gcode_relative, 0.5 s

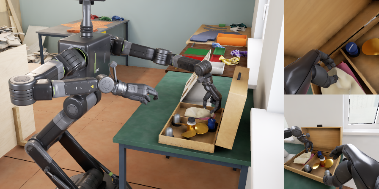R 402 -220 1041, 18 71 -68, 97 0 26, 60, tips 15 9 124, 24 84 125, 6 84 125, -10 40 66, -21 39 59. L 647 111 884, -25 2 -97, -97 8 25, 22, tips 15 -28 125, 23 -65 126, 7 -66 125, -10 -40 66, -21 -39 59. Base. Camera 773 -1472 1556, -28 89 -36, 95 31 2

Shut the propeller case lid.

T1 G91 G1 X0.0 Y0.0 Z0.0 A0.0 B0.0 C0.0 S59.8
T2 G91 G1 X6.8 Y-10.1 Z1.9 A-0.5 B-3.2 C-1.0 S22.5
